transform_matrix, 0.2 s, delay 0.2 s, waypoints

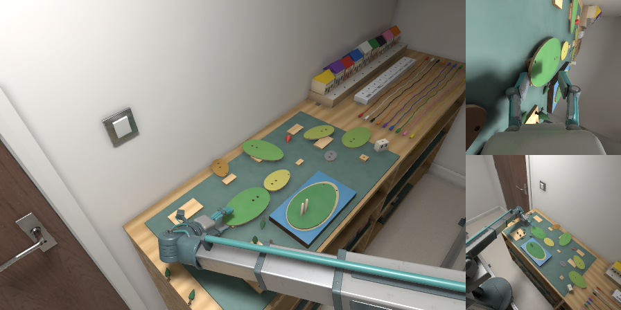R 725 98 879, 8 -89 -45, 4 -45 89, 54. Base. Camera 246 444 1696, 57 -47 -68, -69 -72 -7
matrix: 0.996 0.043 0.079 0.725 0.090 -0.449 -0.889 0.098 -0.003 0.892 -0.451 0.879; gripper: 0.054
base: 0.000 0.000 0.000

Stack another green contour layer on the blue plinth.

matrix: 0.996 0.029 0.086 0.726 0.091 -0.303 -0.949 0.104 -0.001 0.953 -0.304 0.883; gripper: 0.014
base: 0.000 -0.001 0.000
